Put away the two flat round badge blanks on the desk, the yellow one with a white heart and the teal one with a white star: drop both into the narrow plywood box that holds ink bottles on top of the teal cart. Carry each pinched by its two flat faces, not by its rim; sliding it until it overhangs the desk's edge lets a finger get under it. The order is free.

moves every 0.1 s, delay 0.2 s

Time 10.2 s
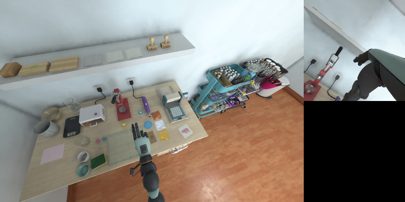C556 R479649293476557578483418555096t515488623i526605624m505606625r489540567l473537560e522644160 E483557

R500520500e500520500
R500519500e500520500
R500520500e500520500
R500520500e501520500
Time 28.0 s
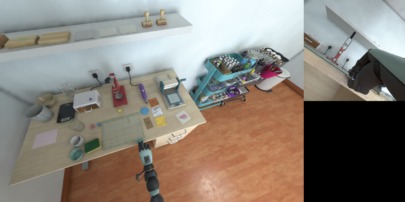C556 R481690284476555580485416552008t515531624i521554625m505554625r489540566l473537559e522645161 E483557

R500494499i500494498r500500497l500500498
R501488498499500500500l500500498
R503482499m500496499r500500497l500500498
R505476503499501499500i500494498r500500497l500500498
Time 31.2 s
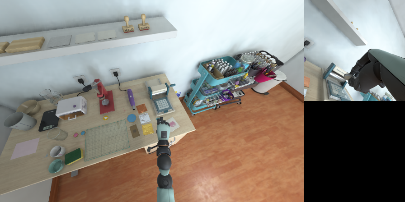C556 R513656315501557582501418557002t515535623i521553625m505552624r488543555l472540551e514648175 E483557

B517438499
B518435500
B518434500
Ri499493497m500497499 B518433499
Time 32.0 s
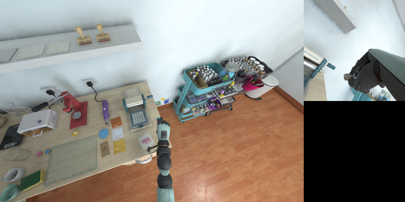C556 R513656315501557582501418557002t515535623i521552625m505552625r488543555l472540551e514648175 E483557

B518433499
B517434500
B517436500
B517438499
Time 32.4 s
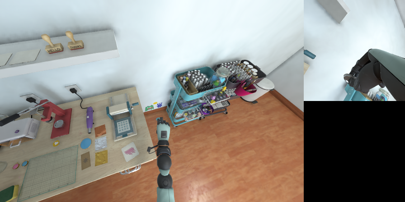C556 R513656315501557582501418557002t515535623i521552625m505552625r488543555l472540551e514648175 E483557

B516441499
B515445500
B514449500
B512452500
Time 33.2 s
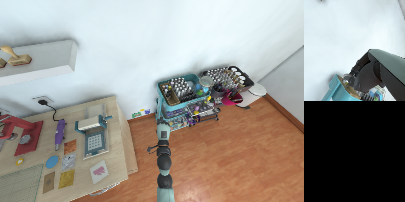C556 R513656315501557582501418557002t515535623i521552625m505552625r488543555l472540551e514648175 E483557

B507476500
B505482500
B503488500
B502494500
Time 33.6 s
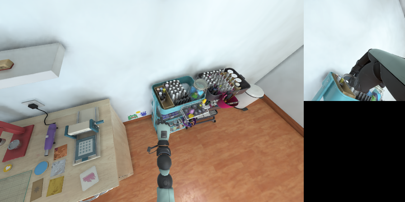C556 R513656315501557582501418557002t515535623i521552625m505552625r488543555l472540551e514648175 E483557

hold
hold
hold
hold
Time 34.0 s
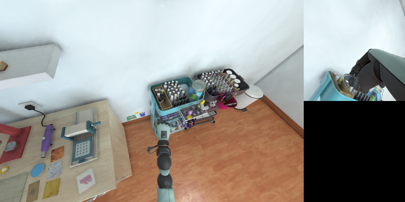C556 R513656315501557582501418557002t515535623i521552625m505552625r488543555l472540551e514648175 E483557

hold
hold
R507501519497501500500
R515501539494503500500
R518500549494503500500
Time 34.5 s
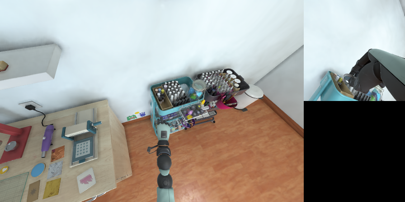C556 R513656315501557582501418557002t515535623i521552625m505552625r488543555l472540551e514648175 E483557

R517502545493503500500
R517502542493503501500
R517502544493503501500
R517506544493503500500
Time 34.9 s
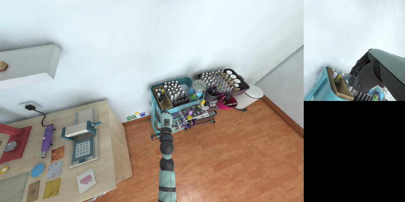C556 R520658333505565576504424565002t515535623i521552625m505552625r488543555l472540551e515649194 E483557

R515510540493503500500
R510514529493502500500
R506518518494501500500
R503521511494500500500
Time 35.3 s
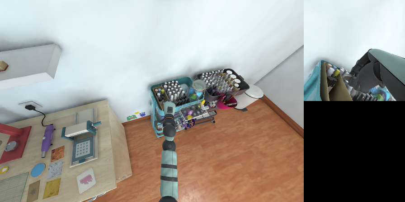C556 R528661352507572569508431572002t515535623i521552625m505552625r488543555l472540551e517645215 E483557

R501520508495500501500
R500512505
R500505501499500500500
hold
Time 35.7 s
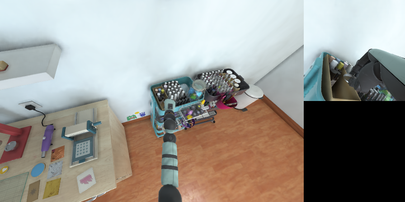C556 R530669358507578562509438578002t515535623i521552625m505552625r488543555l472540551e518642223 E483557

hold
R500499500t500506498i500495498
Rt500502499i500498499m500499499
R500498500t500499500i500501500m500501500
hold
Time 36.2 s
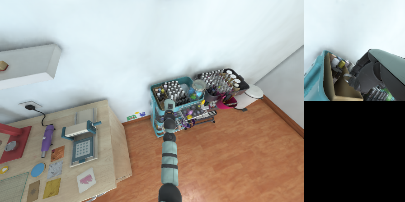C556 R530670359507579561509438578002t515535623i521552625m505552625r488543555l472540551e518641224 E483557

R500499500t500499500i500501500m500501500
R500498500t500499500i500501500m500501500
Rt500497500i500503500m500503500
R500495499t500493500i501509500m500509500r500499503l500499502
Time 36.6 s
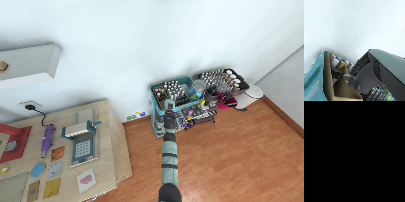C556 R530670359507579561509438578005t515534624i521554625m505554625r488543555l472540551e518641224 E483557

R499483493503500499500t500490500i501513500m500513500r500499505l500499504
R496472487506500499500t500488501i501515500m500515500r500499505l500499504
R488473477507498500500t500487500i501514500m500514500r500499505l500499505
R480478470507495500500t500487500i501512500m500512500r500499505l500499504
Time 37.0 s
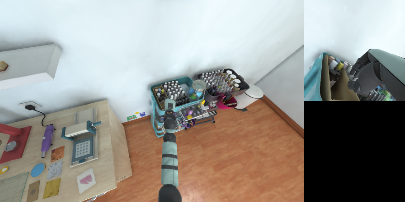C556 R530666358507577563509437577019t515528624i522561625m505562625r488542558l473539553e518642222 E483557

R473487464506493500500t500490500i501510500m500510500r500499505l500499504
R467494462505493501500t500495500
R465497461504492501500
R465498461504492500500t500501500
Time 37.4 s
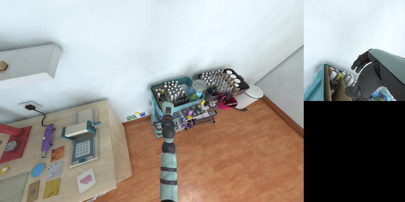C556 R521656345503571570504430571049t515513624i523577625m505578625r489541564l473538558e516647208 E483557

R466497462504492500500t500502500
R466497462504492501500
R466497462504492501500
R466498461504491501500
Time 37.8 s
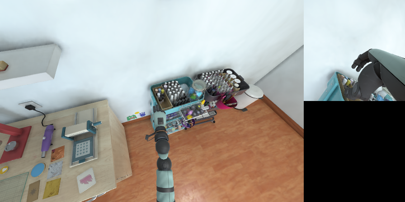C556 R505654328494566575496425566053t515512624i524580625m505581625r489540566l473538559e514649190 E483557

R466497462504491501500
R466497462504492501500
R465497462504492500500
R468498464504493500500
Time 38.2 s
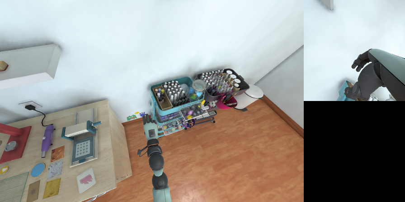C556 R489653311484562577489421561052t515513624i524580625m505581625r489540566l473538559e516648174 E483557

R481499478503495501500
hold
R500499502500500500500
hold
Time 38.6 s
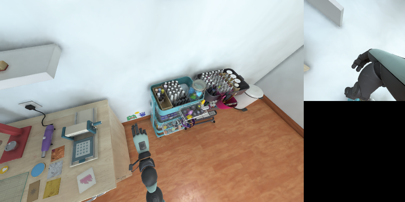C557 R476651297476557578483418555052t515513624i524580625m505581625r489540566l473538559e521646164 E483557

hold
hold
R500500500 B499503500
B498508500
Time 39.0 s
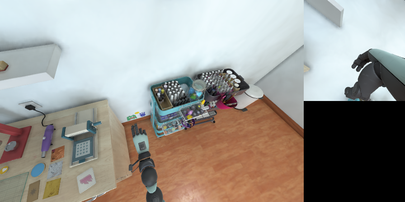C556 R476651297476557578483418555052t515513624i524580625m505581625r489540566l473538559e521646164 E483557

B497513500
B496518500
B495523500
B494528499
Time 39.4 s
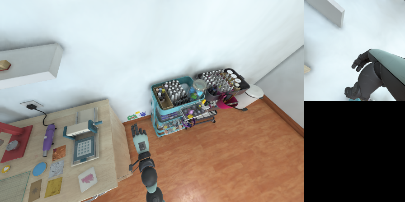C556 R476651297476557578483418555052t515513624i524580625m505581625r489540566l473538559e521646164 E483557

B492532499
B491537500
B490542500
B490546499
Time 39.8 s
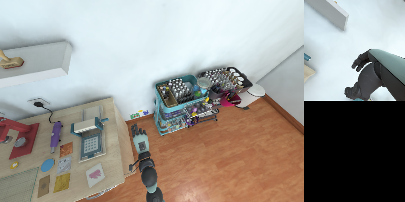C556 R476651297476557578483418555052t515513624i524580625m505581625r489540566l473538559e521646164 E483557

B489549499
B488553500
B487556500
B486559499
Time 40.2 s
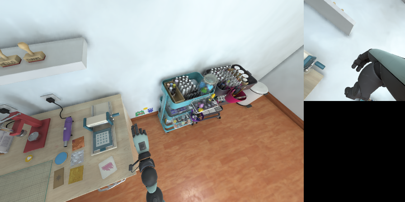C556 R476651297476557578483418555052t515513624i524580625m505581625r489540566l473538559e521646164 E483557

B485562499
B485564499
B485566499
B484567499
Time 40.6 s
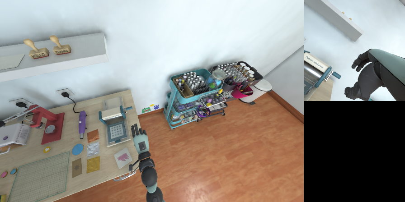C556 R476651297476557578483418555052t515513624i524580625m505581625r489540566l473538559e521646164 E483557

B484569499
B484570499
B484570500
B484570500
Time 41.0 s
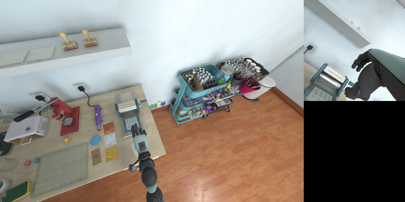C556 R476651297476557578483418555052t515513624i524580625m505581625r489540566l473538559e521646164 E483557

B484570499
B484569499
B484568499
B484566499
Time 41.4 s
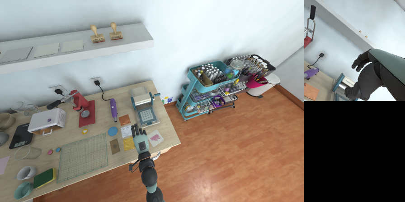C556 R476651297476557578483418555052t515513624i524580625m505581625r489540566l473538559e521646164 E483557

B485565499
B485563499
B486560499
B487557500
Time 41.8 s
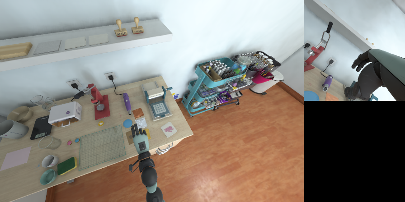C556 R476651297476557578483418555052t515513624i524580625m505581625r489540566l473538559e521646164 E483557

B488554500
B488551499
B489547499
B490542500
